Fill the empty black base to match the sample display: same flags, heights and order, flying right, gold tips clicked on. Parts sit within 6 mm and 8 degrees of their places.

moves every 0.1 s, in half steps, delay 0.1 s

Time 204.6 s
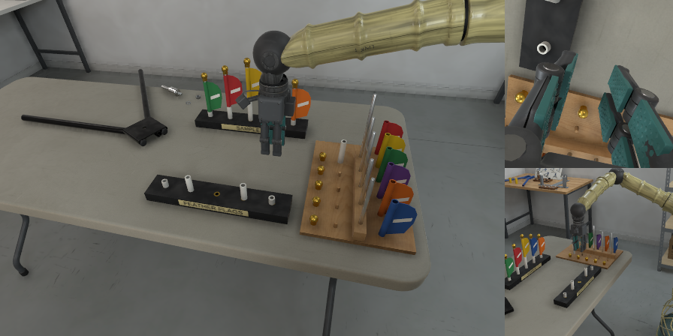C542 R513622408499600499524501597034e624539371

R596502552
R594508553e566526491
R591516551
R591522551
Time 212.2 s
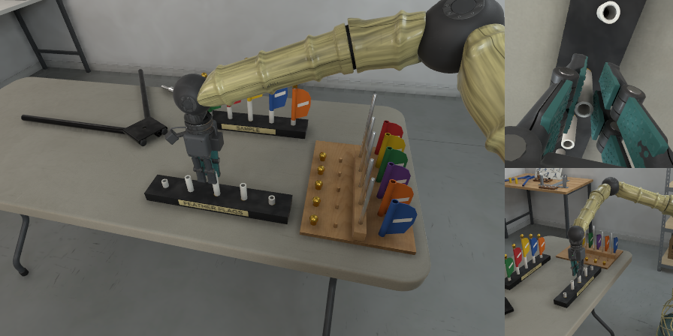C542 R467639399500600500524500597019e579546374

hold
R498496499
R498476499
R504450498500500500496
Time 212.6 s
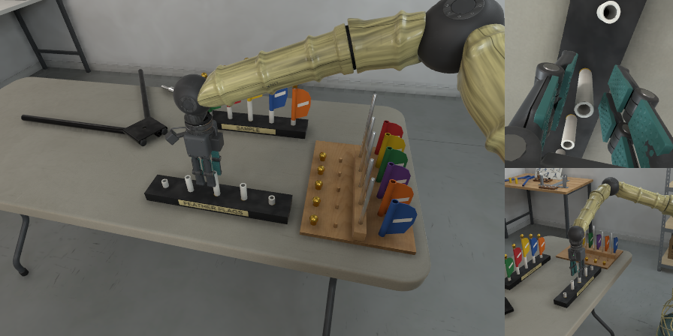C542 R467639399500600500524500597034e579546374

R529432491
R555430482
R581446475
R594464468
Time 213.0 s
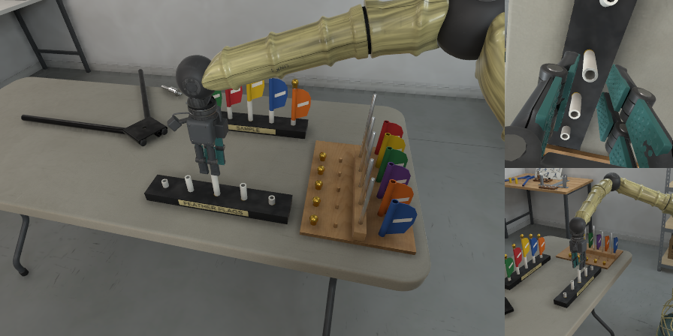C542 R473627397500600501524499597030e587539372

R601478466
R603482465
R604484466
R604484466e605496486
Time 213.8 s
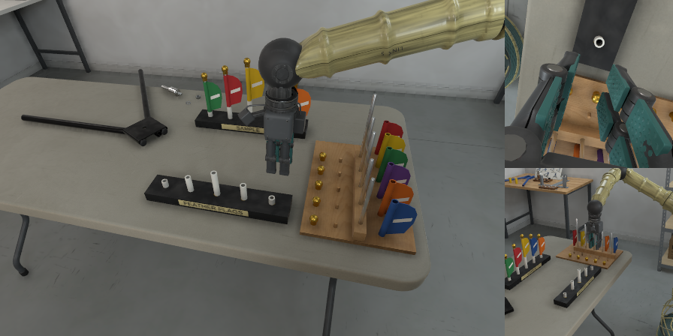C542 R516617383499600501524499597030e632532366

R604484466
R604484466497500497500
R603484465
R603484465
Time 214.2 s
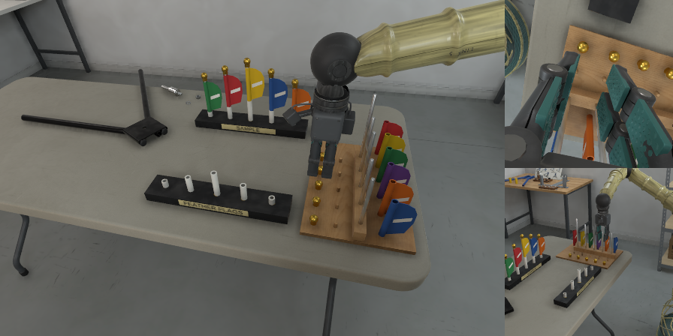C542 R538613376499600501524500597030e655535358

R603486465e603544455
R594490468e595550455
R571502477
R543510484
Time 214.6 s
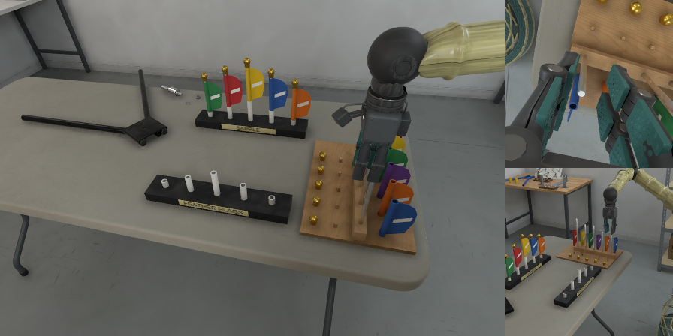C542 R559610369499600500524500597030e677544348

R518508495
R504504498
hold
hold
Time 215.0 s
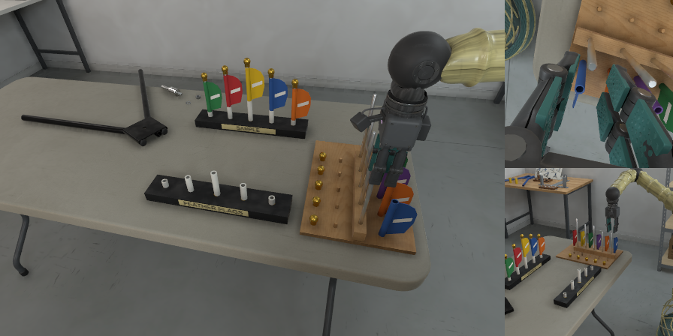C542 R565612367500600500524500597030e682548345

R500518497
R500538497
R500546500
R500544500
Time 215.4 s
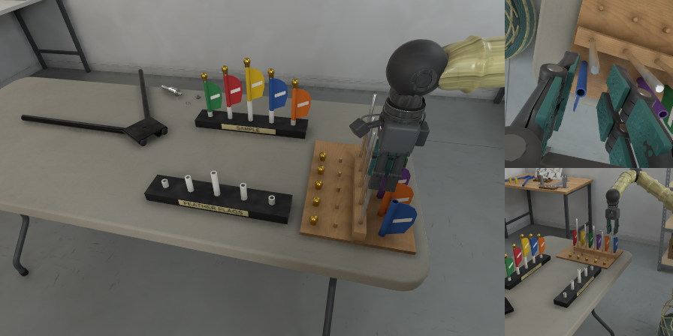C542 R565616366500600500524500597030e682549346

R498530499
R498514499
R498504499
hold
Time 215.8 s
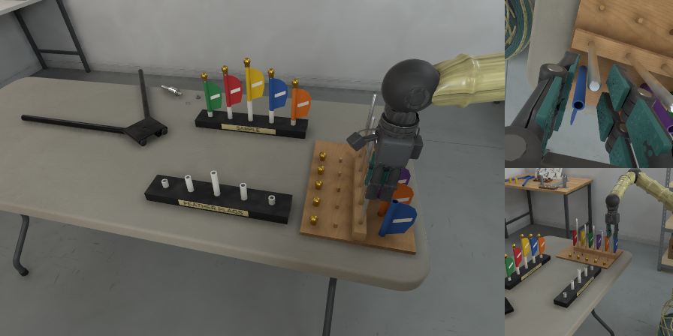C542 R565623367500600500524500597030e682550347

hold
R500500500500500500470
hold
hold
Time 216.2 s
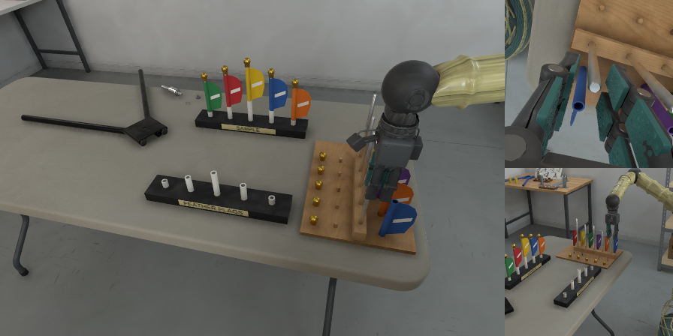C542 R565623367500600500524500597022e682550347

hold
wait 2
R498490499
R498476499
R498454499
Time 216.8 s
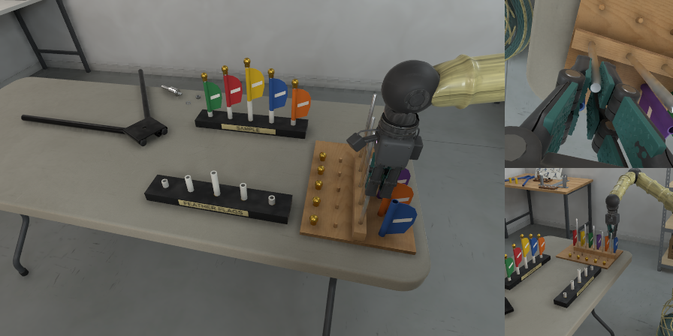C542 R565622367500600499524500597008e682550347

R498430499
R494412500
R486404504e488466495
R468406509
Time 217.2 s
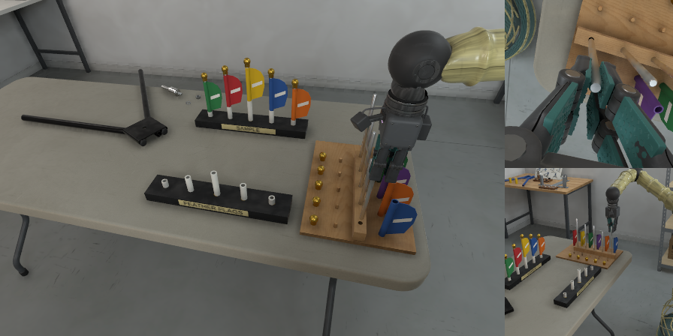C542 R564609367500600500524500597008e682546345

R443420517
R419446522
R404472528
R399490531
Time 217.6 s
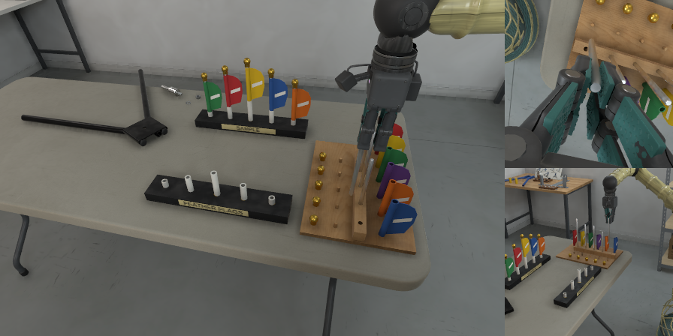C542 R554592370501600499524501597008e671534348

R397498532
R396500531
R396500531
R396500531e400484532
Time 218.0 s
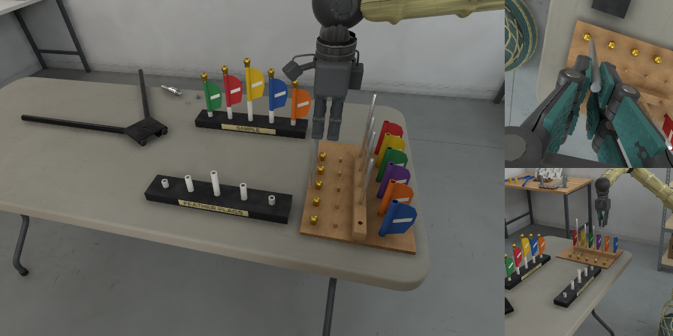C542 R532591377501600499524501597008e649525355

R399502531e401490528
R399502531e401492522
R399502531e401496519
R396504531
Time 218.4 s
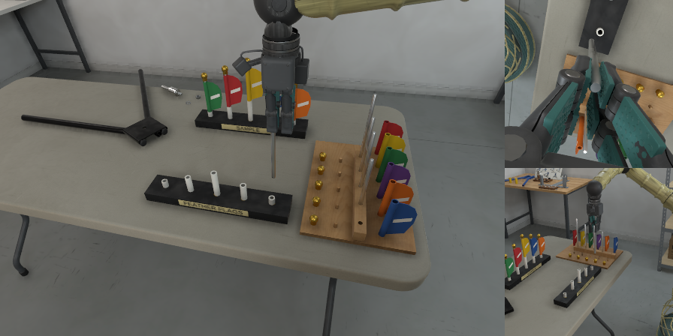C542 R510591384501600499524501597008e627521361

R396504531
R397506532
R399508531
R397510532
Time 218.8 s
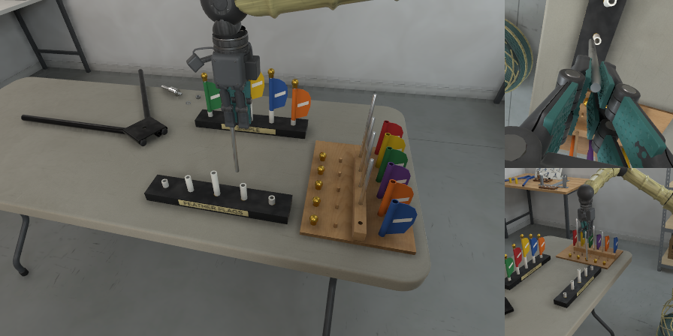C542 R488591390501600499524501597008e604522364

R399512531
R399516531
R400520532
R403528532
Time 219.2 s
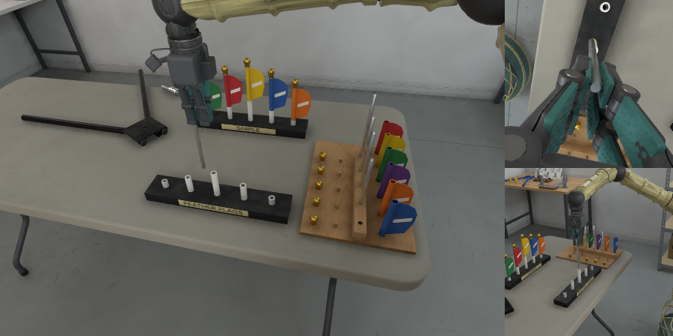C542 R467593397501600499524501597008e581526365

R403536532
R408546529
R415554527
R436556521
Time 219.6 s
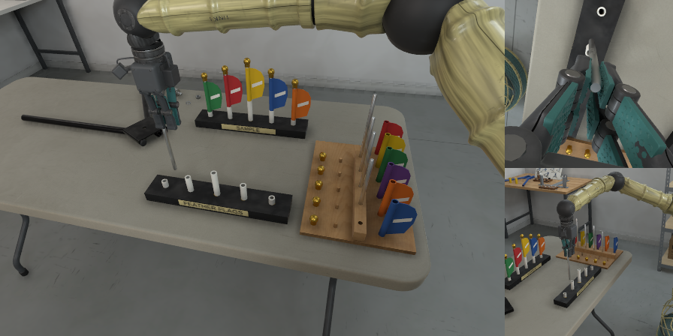C542 R446600404501600498524501597008e558535363

R465550512
R489534506
R500514503
hold
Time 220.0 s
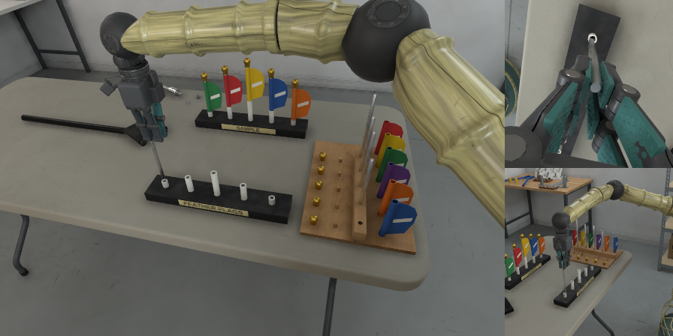C542 R437610406501600499524500597008e548543362

hold
hold
R500502500
R498510499
R498524499
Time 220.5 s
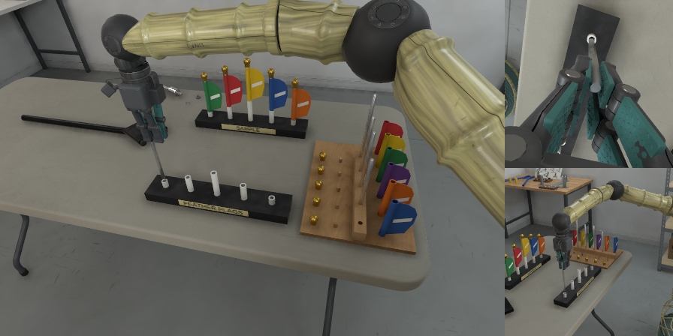C542 R437611407501600499524500597008e548544363

R500534500
R502528501
R500520500502500501500
R498516499
